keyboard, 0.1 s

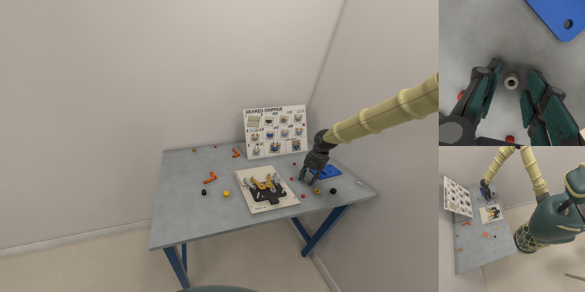R 444 552 516, 0 100 0, 68 0 -74, 36. Base. Camera 576, 0 57 82, 100 0 0

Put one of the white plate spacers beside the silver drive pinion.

> f1
